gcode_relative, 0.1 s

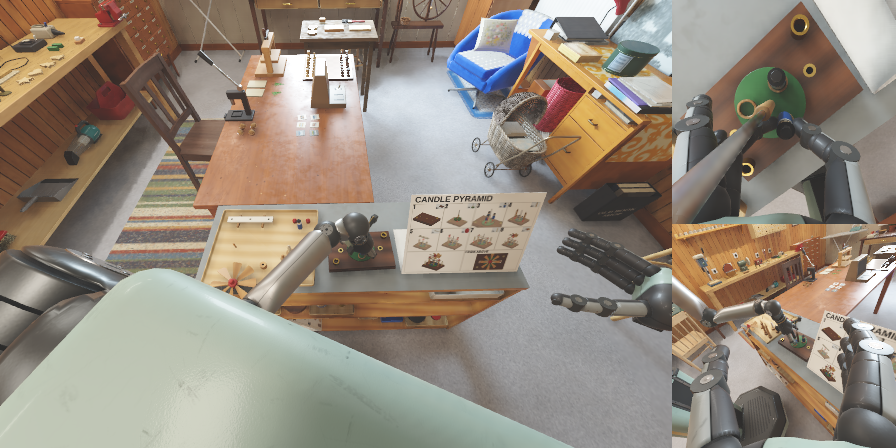R 426 -283 445, 25 93 -27, 94 -30 -14, 126, tips 0 -75 145, 23 74 147, 0 74 147, -23 74 147. L 532 90 72, 27 -9 -96, -34 -94 0, 13, tips 0 17 144, 23 -85 142, 0 -14 146, -23 -77 145. Base. Head 22 56. Camera 119 24 835, 52 21 -83, 38 -93 0

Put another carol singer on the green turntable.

T2 G91 G1 X-1.9 Y0.5 Z-0.8 A0.0 B0.0 C0.0 S0.0
